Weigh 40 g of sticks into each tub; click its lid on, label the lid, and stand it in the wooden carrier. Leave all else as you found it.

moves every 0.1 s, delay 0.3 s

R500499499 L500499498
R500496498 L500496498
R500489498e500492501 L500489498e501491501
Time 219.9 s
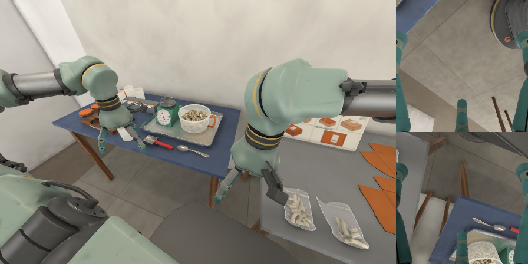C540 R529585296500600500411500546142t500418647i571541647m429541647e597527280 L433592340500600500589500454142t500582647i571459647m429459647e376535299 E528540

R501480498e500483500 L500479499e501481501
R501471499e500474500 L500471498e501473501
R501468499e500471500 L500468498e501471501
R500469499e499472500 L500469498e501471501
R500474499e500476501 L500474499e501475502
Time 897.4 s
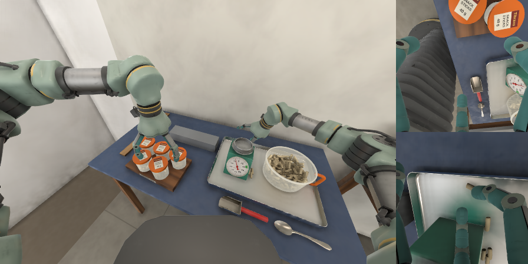C540 R570634387481593532555537426072t500415646i520512647m480512647e611570304 L468590328500600500509500600119t500568647i559467647m441466647e400531307 E500540

R500513500497497499500
R500522501496496498500
R501525501496496498500
R501522501497497498500
R500516500498498499500
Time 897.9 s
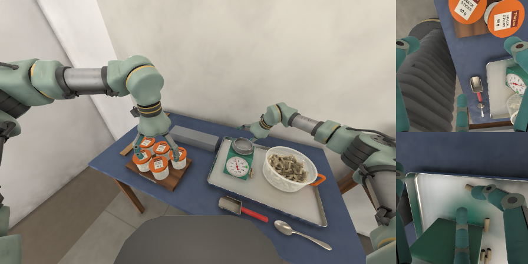C540 R571635388481593531557536426072t500415646i520512647m480512647e610571305 L468590328500600500509500600119t500568647i559467647m441466647e400531307 E500540

R500511499
R500508498i501499500
R500506499i504499500
Ri507499501
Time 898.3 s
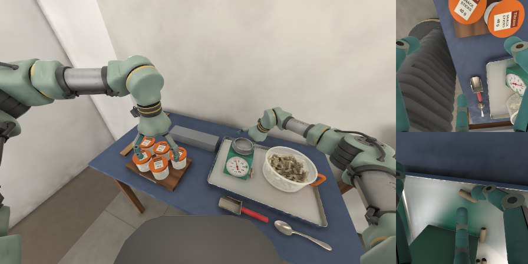C540 R571644388481595526560532427071t500415646i519512647m480512647e606574307 L468590328500600500509500600119t500568647i559467647m441466647e400531307 E500540

Ri509501502
Ri511502503
Ri513504504
Ri514504504
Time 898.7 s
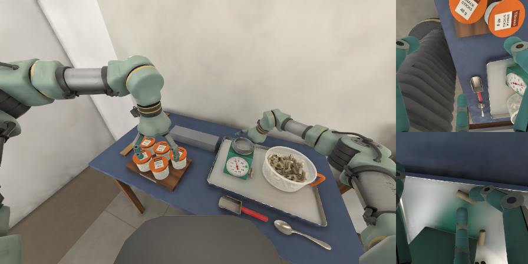C540 R571645389482595526560532427070t500415646i517510645m480512647e606575308 L468590328500600500509500600119t500568647i559467647m441466647e401531308 E500540

Ri513504504
Ri513504504
hold
Ri511503503
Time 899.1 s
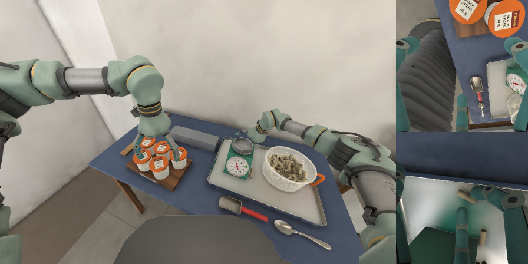C540 R571645389482595526560531427071t500415646i519511646m480512647e606575308 L468590329500600500509500600119t500568647i559467647m441466647e401531308 E500540

hold
Ri509501502
Ri508500501
Ri507500500
Ri507499500
Ri507499500
Ri508500501
Ri509500503
Ri510501504
Ri509501504
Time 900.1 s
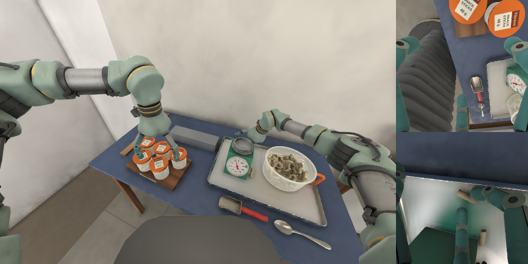C540 R571645389483595526560531427071t500415646i519511646m480512647e606575308 L468590329500600500509500600119t500568647i559467647m441466647e401531308 E500540

Ri509501504
Ri509502503
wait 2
Ri509503501
hold
Ri509503500
hold
R501503499
R499500499
R497498499i510503503
R496499497i508502504
R495501495i504500503
R496504494i501498503
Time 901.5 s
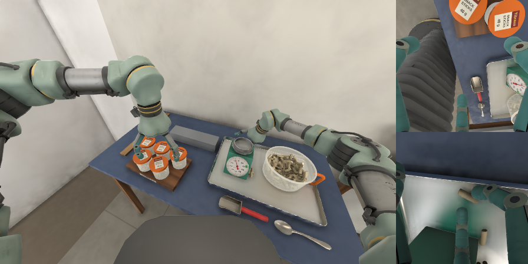C540 R571645388482595526560531427072t500415646i521512646m480512647e606575308 L468590328500600500509500600119t500568647i559467647m441466647e401531308 E500540

R497505494i495496500
Ri490495498
R499499497i492497496
Ri496500497
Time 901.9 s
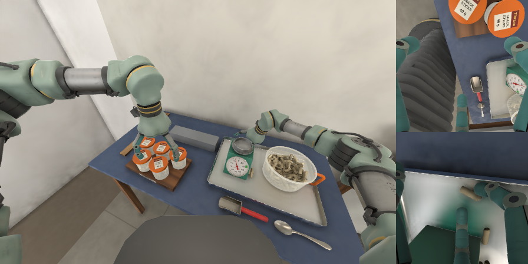C540 R569646387482595526561531427075t500415646i525513649m480512647e606575307 L468590328500600500509500600119t500568647i559467647m441466647e400531307 E500540

Ri501502499
Ri503502500
hold
hold
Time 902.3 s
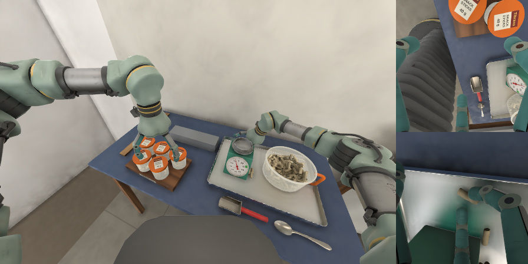C540 R569646386482595526560532427069t500415646i517509646m480512647e606576307 L468590328500600500509500600119t500568647i559467647m441466647e400531307 E500540

hold
hold
Ri495497500m505497500
Ri492495501m508495501
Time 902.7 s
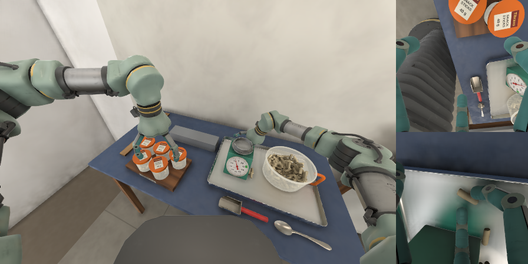C540 R569646386481595526560532427071t500415646i519511646m480512647e606576307 L468590328500600500509500600119t500568647i559467647m441466647e400531307 E500540

Ri492495501m508495501
Ri491495500m509495500
Rm508496499
hold
Rm503498499
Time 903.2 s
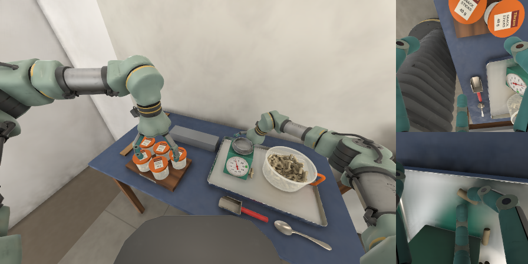C540 R569646386481595526560532427062t500415646i514507647m486508648e606576307 L468590328500600500509500600119t500568647i559467647m441466647e400531307 E500540

hold
hold
hold
hold
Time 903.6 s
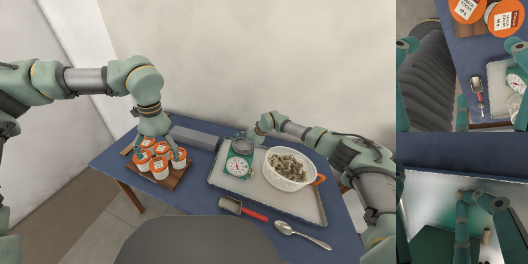C540 R569646386481595526560532427053t500415646i508504647m492505647e606576307 L468590328500600500509500600119t500568647i559467647m441466647e400531307 E500540

hold
hold
hold
hold
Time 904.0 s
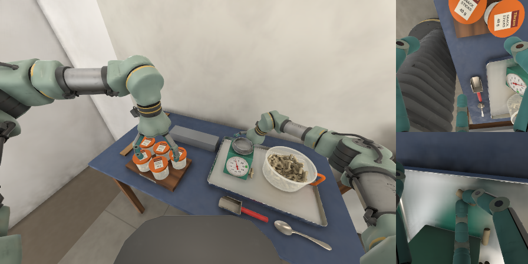C540 R569646386481595526560532427053t500415646i508504647m492504647e606576307 L468590328500600500509500600119t500568647i559467647m441466647e400531307 E500540

hold
hold
hold
hold
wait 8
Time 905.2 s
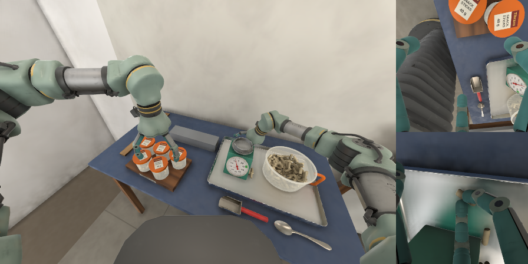C540 R569646386481595526560532427053t500415646i508504647m492504647e606576307 L468590328500600500509500600119t500568647i559467647m441466647e400531307 E500540

hold
hold
hold
hold
hold
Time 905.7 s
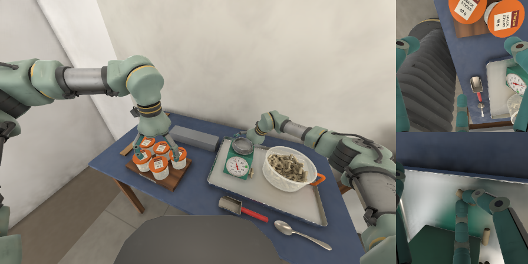C540 R569646386481595526560532427053t500415646i508504647m492504647e606576307 L468590328500600500509500600119t500568647i559467647m441466647e400531307 E500540

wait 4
R499500499
R499501499
hold
hold
R500496498
R500492498
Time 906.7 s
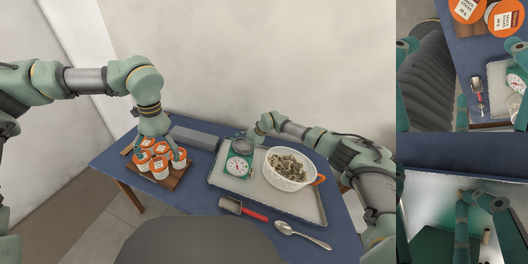C540 R569647386481595526560532427053t500415646i508504647m492504647e606576307 L468590328500600500509500600119t500568647i559467647m441466647e400531307 E500540

R500488498
R499484499
R499480499
R499475499
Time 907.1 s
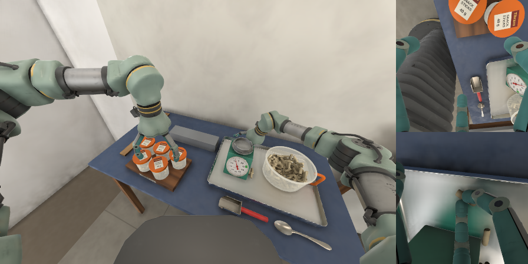C540 R569646386481595526560532427053t500415646i508504647m492504647e606576307 L468590328500600500509500600119t500568647i559467647m441466647e400531307 E500540

R500469498
R500462498
R499452499
R500444498
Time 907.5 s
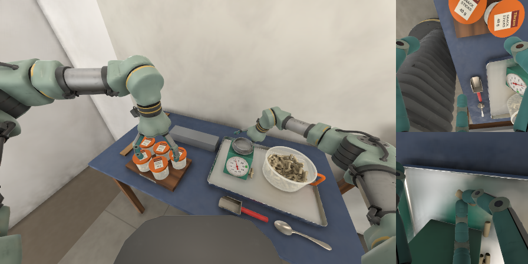C540 R569641386481595526560532427053t500415646i508504647m492504647e607573306 L468590328500600500509500600119t500568647i559467647m441466647e400531307 E500540

R503440493
R507443485500502500500
R513456476499512500500
R517472468497523500500e520481482
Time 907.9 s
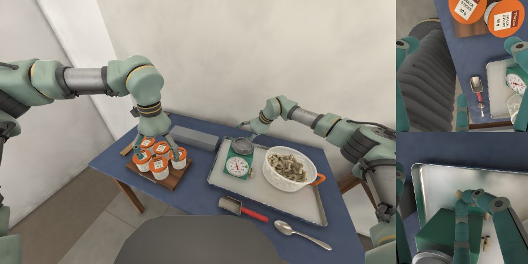C540 R569626386481595526560532427053t500415646i508504647m492504647e609565306 L468590328500600500509500600119t500568647i559467647m441466647e400531307 E500540

R523490460495532500500
R527501454495535500500
R529507450495536501500
R530509448495535501500
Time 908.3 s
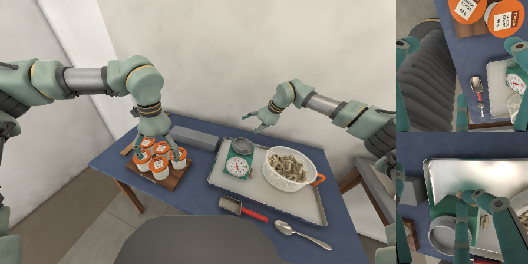C540 R573610380484595527552531420053t500414646i508504647m492504647e615556301 L468590328500600500509500600119t500568647i559467647m441466647e400531307 E500540

R530510448495535500500
R530510447495535500500
R530510448495536500500
R530509449495535500500
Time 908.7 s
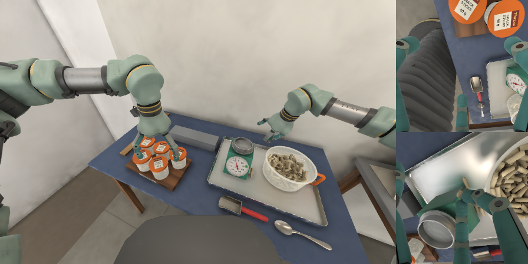C540 R582612364495596526515527405053t500414646i508504647m492504647e625555290 L468590328500600500509500600119t500568647i559467647m441466647e400531307 E500540

R527509454495531500500
R522509462496526500500
R514519475497517500500
R506530488
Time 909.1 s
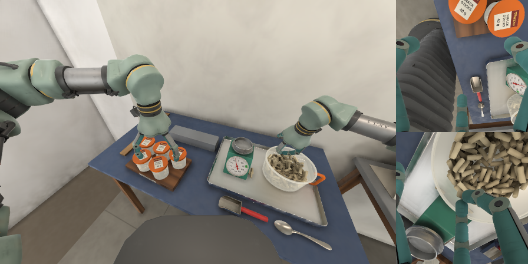C540 R593616347504598521475521406053t500414646i508504647m492504647e634557278 L468590328500600500509500600119t500568647i559467647m441466647e400531307 E500540

R501540496
R499541499
R499529499
hold
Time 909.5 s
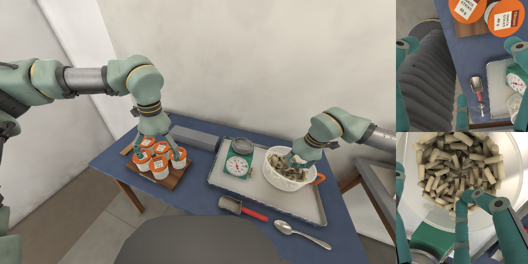C540 R600622337509598516453518414053t500414646i508504647m492504647e637560271 L467590328500600500509500600119t500568647i559467647m441466647e400531307 E500540

R499502499
hold
hold
hold
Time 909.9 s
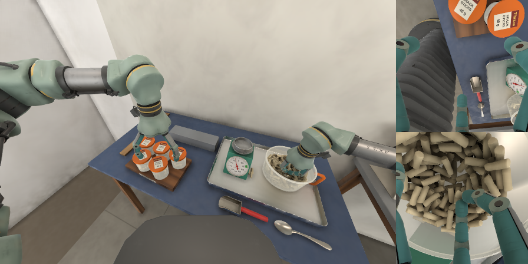C540 R600633336509598515453517414053t500414646i508504647m492504647e637564271 L467590328500600500509500600119t500568647i559467647m441466647e400531307 E500540

hold
hold
R499498500
hold
hold
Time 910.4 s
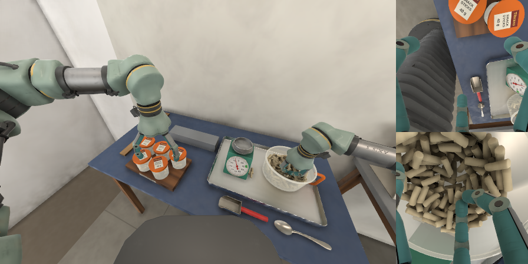C540 R600633336509598515453517414053t500414646i508504647m492504647e637564272 L468590328500600500509500600119t500568647i559467647m441466647e400531307 E500540

hold
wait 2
Rt500496499i506504500m494504500
Rt500482489i508505499m492505499
Rt500474482i508505499m492505499
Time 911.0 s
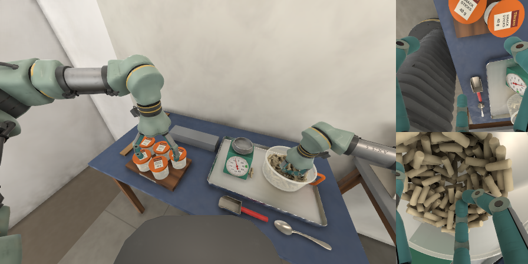C540 R600633337509598515453517414053t500414646i508504647m492504647e637564272 L468590328500600500509500600119t500568647i559467647m441466647e400531307 E500540

Rt500478483i507504500m493504500
Rt500483485
Rt500492492
hold
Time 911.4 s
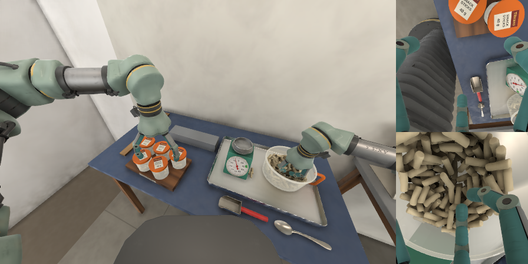C540 R600633337509598515453518414077t500395634i515508646m485508646e637564272 L468590328500600500509500600119t500568647i559467647m441466647e400531307 E500540

hold
hold
R499485499t500499499
R498470500
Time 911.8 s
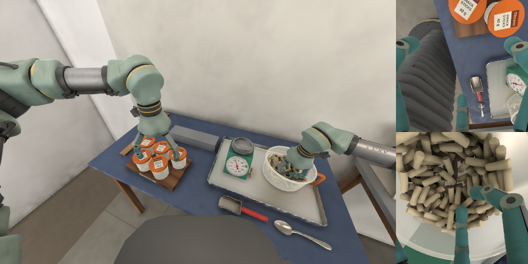C540 R600633337509598515453518414089t500383623i518510647m482510646e637564272 L468590328500600500509500600119t500568647i559467647m441466647e400531307 E500540

R496453504e498480506 Le500501501
R492447511499501501500t500501501
R484455528494503503500
R475469544488506505500
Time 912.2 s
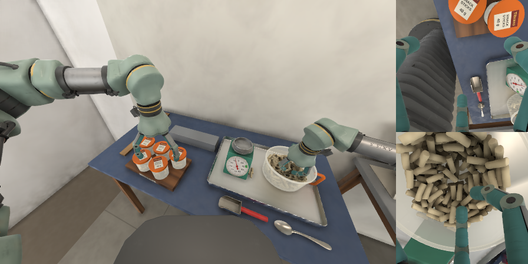C540 R600628337509598515453518414090t500382622i518510647m482510646e637563271 L467590328500600500509500600119t500568647i559467647m441466647e400531307 E500540

R468483556484507507500
R466491559483507507500t500499499
R468497554485507507500
R471501548486506506500
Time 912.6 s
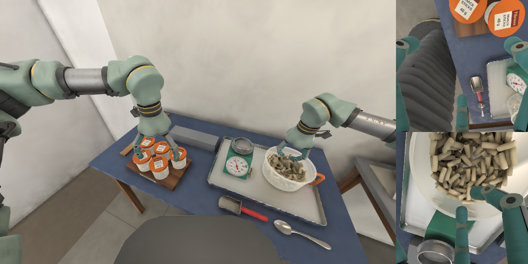C540 R594615347505600507449509415089t500384623i518510647m482510646e632556281 L467590328500600500509500600119t500568647i559467647m441466647e400531308 E500540

R474509540489506505500
R477521532492504504500t500501500
R481534522496503502500t500501501
R486543510
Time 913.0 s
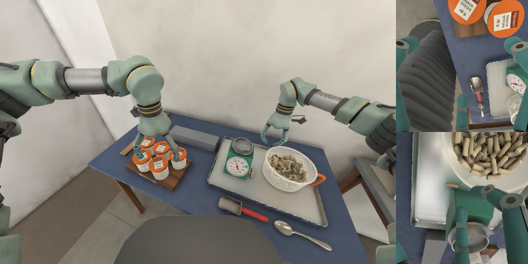C540 R584614364497599488442488419090t500382622i518510647m482510646e613553303 L468590328500600500509500600119t500568647i559467647m441466647e400531307 E500540

R490545502t500496496
R493541497t500498498
R495532496
R497519497
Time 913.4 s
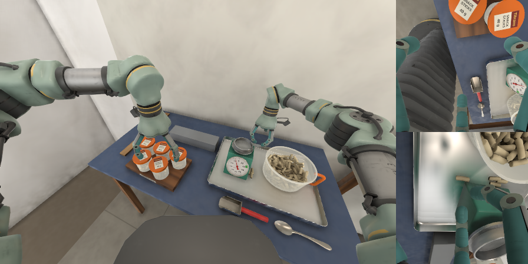C540 R577626372494598482440482422089t500384623i518510647m482510646e598559313 L468590328500600500509500600119t500568647i559467647m441466647e401531307 E500540

Rt500501501
hold
hold
hold
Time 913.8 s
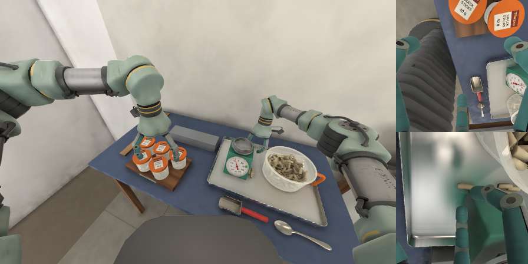C540 R575636371494598482440482422090t500382622i518510647m482510646e597567314 L468590328500600500509500600119t500568647i559467647m441466647e400531307 E500540

Rt500499499
hold
R500498497
Rt500500501
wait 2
R499504497
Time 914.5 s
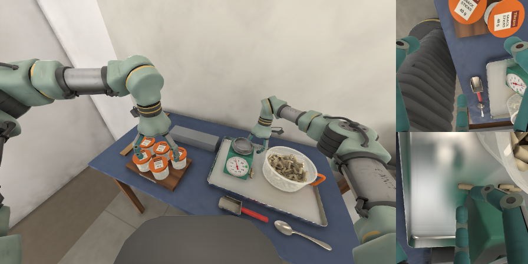C540 R576636371494598482440482422090t500382622i518510647m482510646e597567314 L468590328500600500509500600119t500568647i559467647m441466647e400531307 E500540

R498510496t500499499
R497516495
R497517496499500501500
R497516496
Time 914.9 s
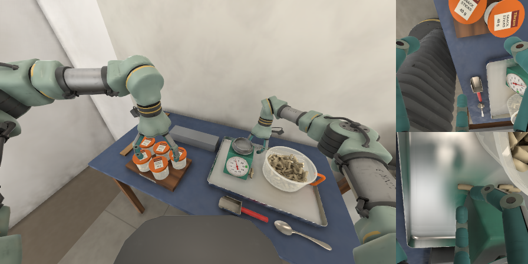C540 R576637371494598483440482422089t500384624i518510647m482510646e598567313 L468590328500600500509500600119t500568647i559467647m441466647e400531307 E500540

R497513496
R497510496
R498508497
R498506497
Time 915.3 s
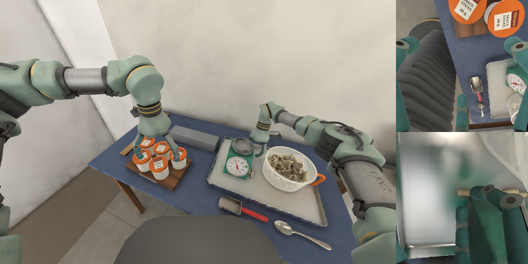C540 R575643370493598482440481422090t500382622i518510647m482510646e597571313 L468590328500600500509500600119t500568647i559467647m441466647e400531307 E500540

R498506497
hold
hold
hold
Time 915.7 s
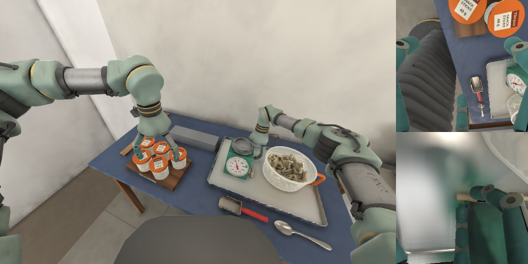C540 R574646369493598482440481422090t500382622i518510647m482510646e597573313 L468590328500600500509500600119t500568647i559467647m441466647e400531307 E500540

hold
Ri492495501m509496501
hold
Ri491495500m509495500
Ri493496499m506496499
hold
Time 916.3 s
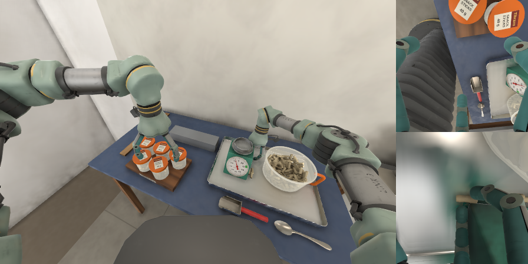C540 R574647369493598482440481422089t500383622i518510647m483510647e597574313 L468590328500600500509500600119t500568647i559467647m441466647e400531307 E500540

hold
hold
hold
hold
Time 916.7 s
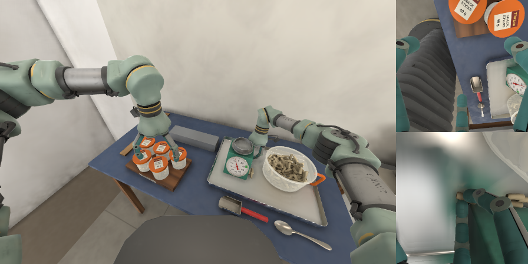C540 R574647369493598482440481422076t500383622i509505647m491505647e597574313 L468590328500600500509500600119t500568647i559467647m441466647e400531307 E500540

hold
hold
hold
hold
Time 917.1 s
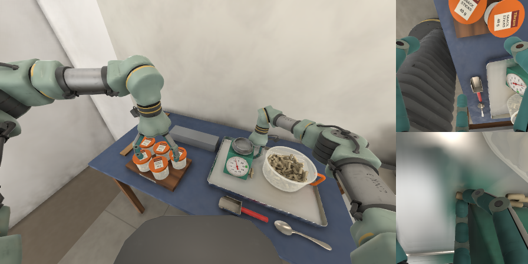C540 R574647369493598482440481422075t500383622i509504647m491504647e597574313 L468590328500600500509500600119t500568647i559467647m441466647e400531307 E500540

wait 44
R500499499
hold
R500497499
R500494499
R501489500
R502485500
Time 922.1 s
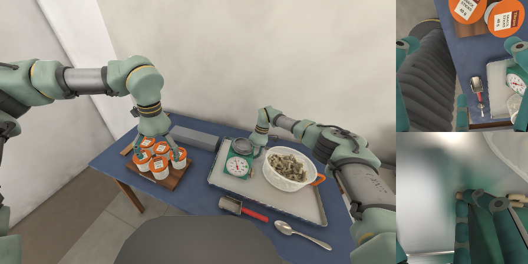C540 R574647369493598482440481422075t500383622i509504647m491504647e597574313 L468590328500600500509500600119t500568647i559467647m441466647e400531307 E500540

R503479501
R504473502
R506461504
R508451504
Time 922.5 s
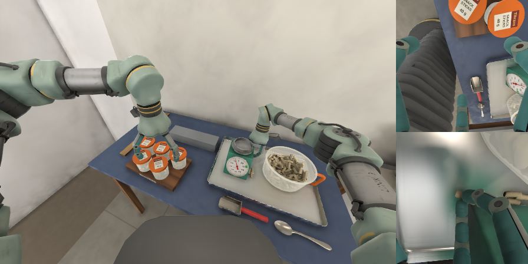C540 R575644370493598482440481422074t500383622i508504647m492504647e597572313 L468590328500600500509500600119t500568647i559467647m441466647e400531307 E500540

R510443502
R512443497501500499500
R516451484504498498500
R520461472508495496500
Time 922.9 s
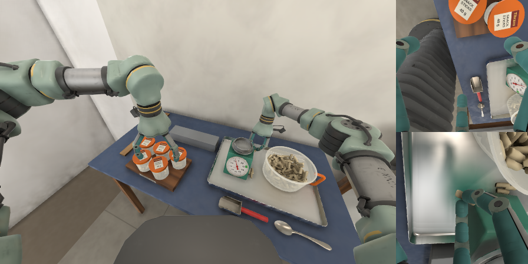C540 R577631371493598482440481422074t500383622i508504647m492504647e597565313 L468590328500600500509500600119t500568647i559467647m441466647e400531307 E500540

R524475459511493495500
R526486450513492494500
R527494444513492494500
R527498442514491494500
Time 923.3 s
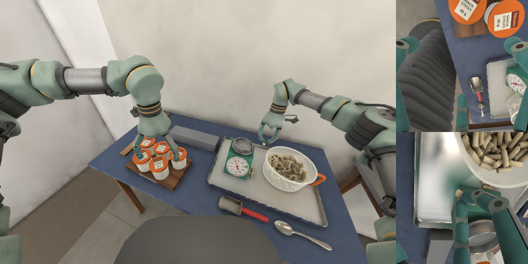C540 R583616366496599487442487419074t500383622i508504647m492504647e606555308 L468590328500600500509500600119t500568647i559467647m441466647e400531307 E500540

R525504443514491494500
R523512446514491494500
R518522457510493496500
R511532472506496498500
